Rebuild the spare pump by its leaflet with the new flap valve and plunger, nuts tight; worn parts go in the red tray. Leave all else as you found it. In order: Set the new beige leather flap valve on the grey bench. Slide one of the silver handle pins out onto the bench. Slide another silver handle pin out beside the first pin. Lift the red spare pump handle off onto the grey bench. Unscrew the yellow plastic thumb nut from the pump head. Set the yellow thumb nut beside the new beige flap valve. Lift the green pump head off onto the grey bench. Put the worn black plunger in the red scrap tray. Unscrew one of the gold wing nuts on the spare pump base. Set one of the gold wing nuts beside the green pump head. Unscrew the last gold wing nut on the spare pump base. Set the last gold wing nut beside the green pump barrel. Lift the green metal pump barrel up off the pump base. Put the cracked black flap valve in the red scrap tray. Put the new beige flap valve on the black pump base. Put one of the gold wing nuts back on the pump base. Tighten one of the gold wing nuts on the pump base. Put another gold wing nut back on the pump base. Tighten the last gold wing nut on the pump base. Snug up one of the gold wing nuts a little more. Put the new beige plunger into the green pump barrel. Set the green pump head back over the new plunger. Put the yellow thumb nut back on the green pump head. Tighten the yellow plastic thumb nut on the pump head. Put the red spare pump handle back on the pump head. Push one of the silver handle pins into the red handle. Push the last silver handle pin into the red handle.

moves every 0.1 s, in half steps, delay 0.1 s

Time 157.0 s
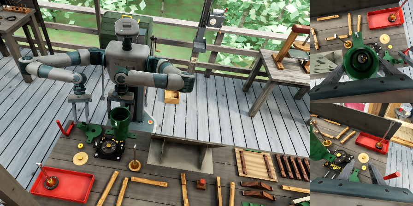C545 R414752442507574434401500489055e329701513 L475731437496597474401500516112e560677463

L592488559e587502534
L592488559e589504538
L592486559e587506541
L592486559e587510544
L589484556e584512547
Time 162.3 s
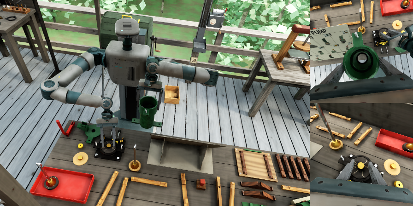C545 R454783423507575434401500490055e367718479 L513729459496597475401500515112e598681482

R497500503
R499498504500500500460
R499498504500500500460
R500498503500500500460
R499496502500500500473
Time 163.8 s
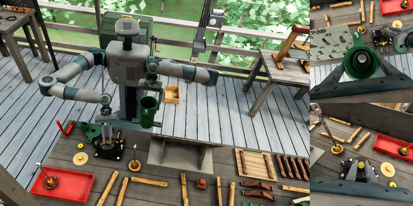C545 R453771421506574434400500490026e365710480 L513729459496597475401500515112e598681482

R434458405500514500500e486482509
R429468399497514500500e493492505
R426480393497512500500e495498503
R426492393497512500500
R426502393497510500500
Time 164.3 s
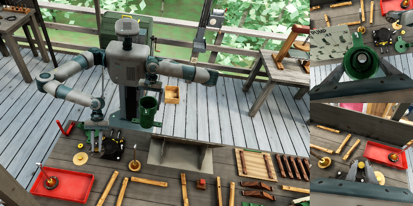C545 R440763401500575434400500500026e363706482 L512729459496597475401500515112e598681482

R426510393497510500500
R427520395497512500500
R429532399497512500500
R434544405497512500500e539536476
R439552415499512502500
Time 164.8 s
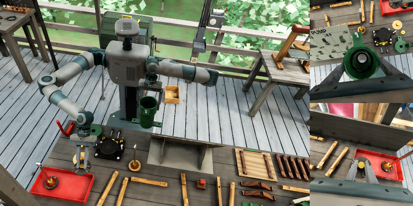C545 R424767376494575434400500508026e366711480 L512729459496597475401500515112e598681482

R454556437499510502500
R469552462497508500500
R485546484
R493532496
R497520503
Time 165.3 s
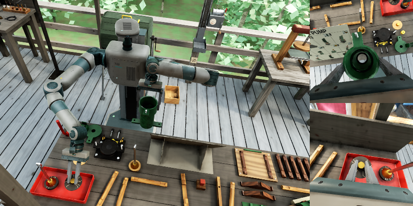C545 R415778363490575434401500515026e372718477 L513729459496597475401500515112e598681482

R499506504500500500500
hold
hold
hold
R499518504
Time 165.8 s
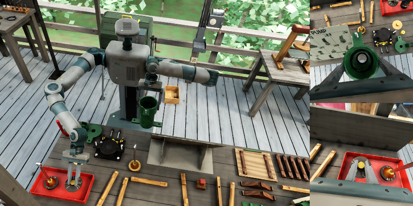C545 R415781362490575434401500515026e373720476 L513729459496597475401500515112e598681482

R500542506
R500564506
R499566504
R499552504
R499538504
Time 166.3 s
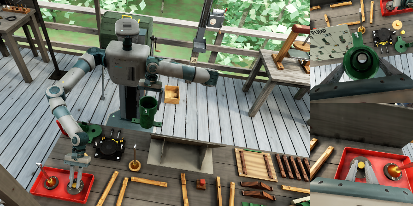C545 R415792363490575434401500515026e373726476 L512729459496597475401500515112e598681482

R499518504
hold
hold
hold
R497498503500500500529
hold
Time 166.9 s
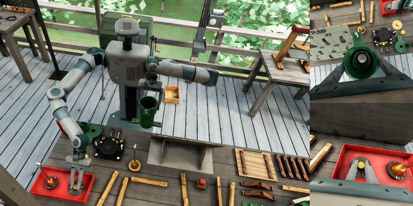C545 R415796363490574434401500515026e374729476 L513729459496597475401500515112e598681482

hold
hold
R499486504
R499466507
R498442509
R499426510e494458500
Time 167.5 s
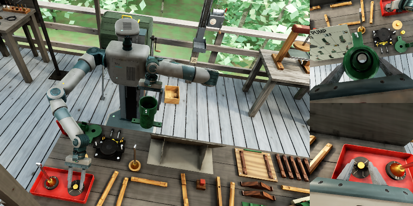C545 R415795363490575434401500515055e374728476 L512729459496597475401500515112e598681482

R500420518
R499420528503500500500
R496428550508500499500
R493438578515500497500
R493452605518500497500
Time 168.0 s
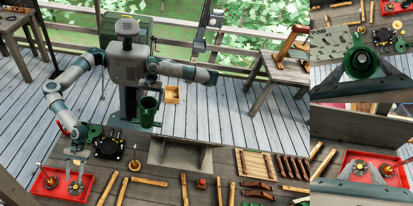C545 R415779367490575435401500515055e369718478 L513729459496597475401500515112e598681482

R490468624520500496500e441462534
R491488632520500496500
R488504636522500496500
R488522630522500496500
R487536619522500496500
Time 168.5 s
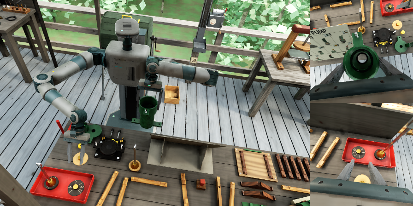C545 R414773392492584446401500515055e356710486 L512729459496597475401500515112e598681482

R490546597521500497500
R492550570517500499500
R496546541511502499500
R497538519e503514497
R498524506
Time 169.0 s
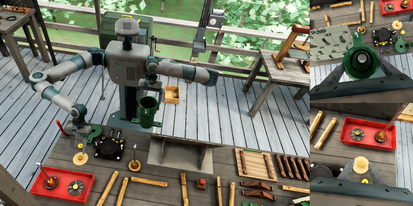C545 R412782411493590457401500515055e348714491 L512729459496597475401500515112e598681482

hold
hold
hold
R497516500
R494536498
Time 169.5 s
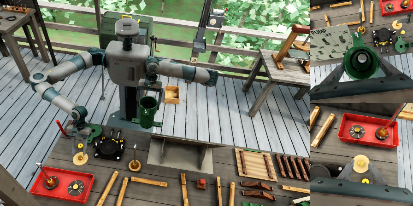C545 R412786411493590458401500516055e348714491 L512729459496597475401500515112e598681482

R494552495
R495552493
R497544495
R495532496
R498518499
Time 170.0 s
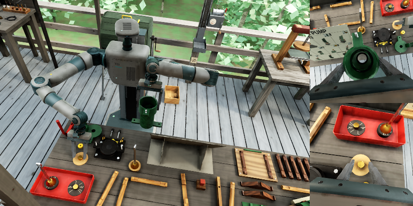C545 R411796409493591458401500516055e349720490 L512729459496597475401500515112e598681482

hold
hold
R499496504500498500460
R499496504500498500460
R497496503500500500460
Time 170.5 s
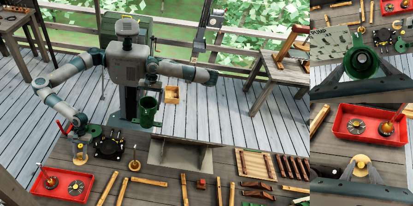C545 R411798409493591458401500515031e349722490 L512729459496597475401500515112e598681482

R499498502500500500490
R499496502500500500490
R500496503500500500490
hold
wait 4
R497476503
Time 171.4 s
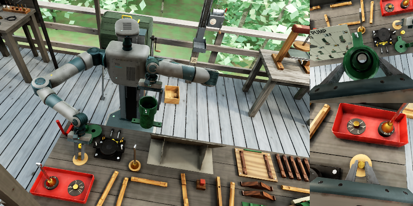C545 R411798409493591458401499515027e350722490 L512729459496597475401500515112e598681482

R500454503
R503430503
R514422502e511456494
R540420500 Le500496500
R571426498
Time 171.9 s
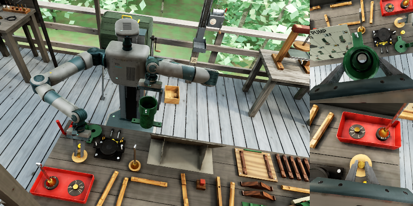C545 R412787409493591458401500515027e349717490 L512729459496597475401500515112e598681482

R597434502
R611442506
R618450520
R618458531498500499500
R611472552
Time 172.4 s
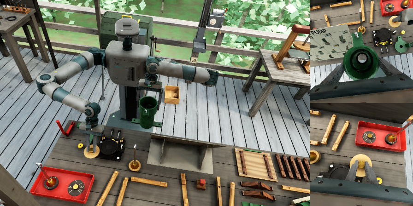C545 R434774410493591458401499515027e363708482 L513729459496597475401500515112e598680482

R600486565
R577498567e548490481
R555512558
R531526540
R514538523
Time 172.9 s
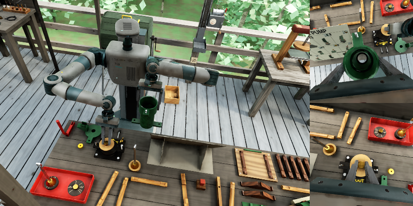C545 R453773422493590458401500515027e376705476 L513729459496597475401500515112e598681482

R504538511
R499532504
R499518504
hold
hold
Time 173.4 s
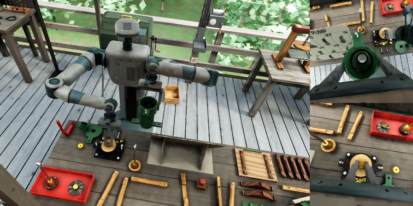C545 R454781424493591458401500515027e377710475 L512729459496597475401500515112e598680482

hold
R497498503
R497500503
R497504503
R499508504
R499510504
R499512504
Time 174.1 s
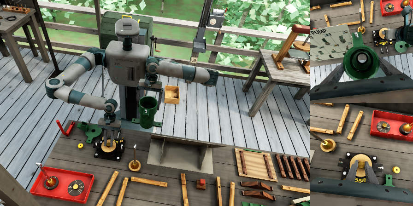C545 R454782424493591458401500515027e377711475 L512729459496597475401500515112e598681482

R497510503
R497510503
R497508503
R499506504
R499496504
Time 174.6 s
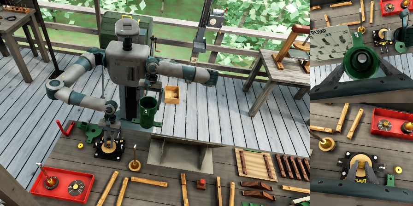C545 R454785424493591458401500515027e377713475 L512729459496597475401500515112e598681482

hold
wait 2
R497496503
hold
R497498503500500500529
hold
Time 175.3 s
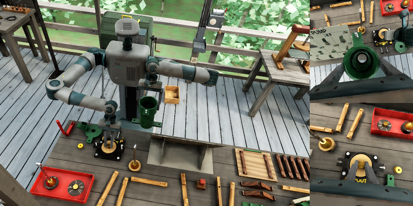C545 R454785424493591458401500515027e377713475 L512729459496597475401500515112e598681482

hold
hold
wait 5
R498482509
R494464516
R489444525 L483486498
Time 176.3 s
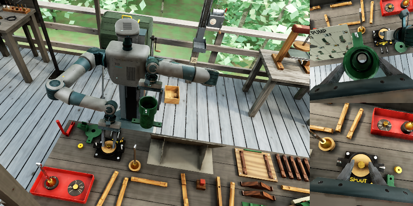C545 R454785424493591458401500515056e377713475 L513729459496597475401500515112e598681482

R487432531 L464488487
R478424534496498499500 L433488471
R467420535493494499479 L408492457
R447418534487490499500 L390492450e398486441
R430414535482488500500 L383492446e391488442
